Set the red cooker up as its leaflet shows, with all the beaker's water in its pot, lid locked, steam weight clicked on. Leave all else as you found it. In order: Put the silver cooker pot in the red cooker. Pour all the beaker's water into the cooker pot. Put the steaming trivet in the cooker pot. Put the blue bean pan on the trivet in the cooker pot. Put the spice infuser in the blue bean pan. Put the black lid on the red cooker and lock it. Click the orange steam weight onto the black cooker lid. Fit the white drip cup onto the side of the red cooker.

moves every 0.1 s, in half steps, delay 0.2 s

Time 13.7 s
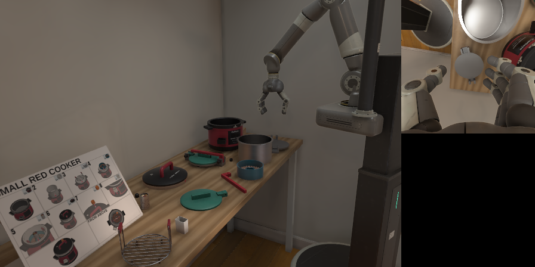C516 R595591654501600500412501548087t500440676i530550678m500550678r470550678e649454607

R420562430500518502500t500511499i500492499m500492499r500492499
R431556436500512502500t500502500i500499500m500499500r500499500
R447542451500506502500t500512499i500495500m500495500r500495500
R466526468500504502500t500500501i500503500m500503500r500503500
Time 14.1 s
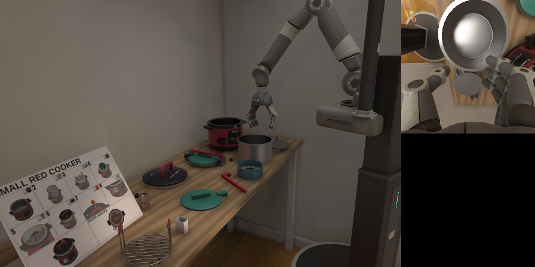C516 R577605638501600500422501562075t500448676i530546678m500546678r470546678e633461609

R481512485t500499500i500503500m500503500r500503500
R494504494t500497500
hold
R500500500
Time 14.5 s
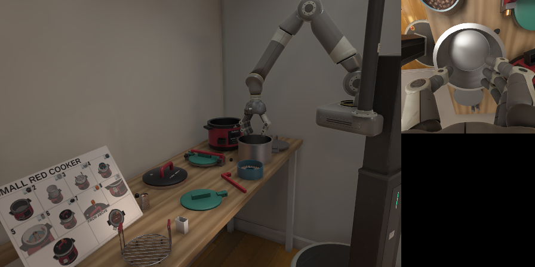C516 R569612630501600500424500565067t500454676i530544678m500544678r470544678e624465607

hold
hold
hold
R500522500
R500546500
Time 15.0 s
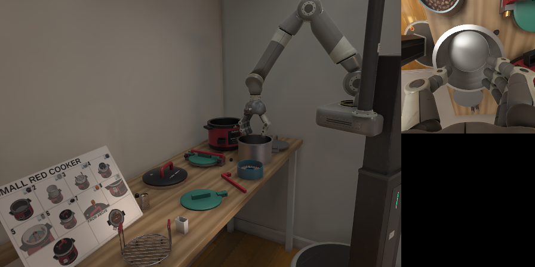C516 R568612630500600500424500565072t500452676i530546678m500546678r470546678e624465607

R500562500
R500566502
R502558500
R502546500
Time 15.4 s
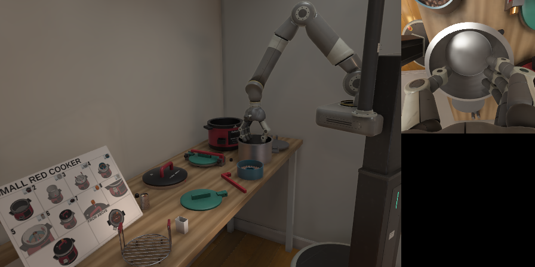C516 R568623630501600500424500565072t500452676i530547678m500547678r470547678e619469610

R500532500
R500520500t500496500i500504500m500504500r500504500
R500510500t500487500i500512500m500512500r500513500
R500506500t500482500i500517500m500517500r500517500
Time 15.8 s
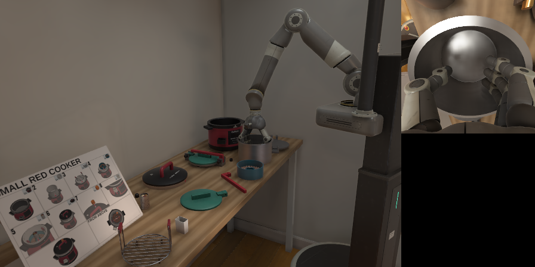C516 R568632630500600500424500565072t500452676i530547678m500547678r470547678e612476613

Ri500514500m500514500r500514500
Ri500509500
Rt500491499i500509499r500507499
Rt500490499i500509499r500508499
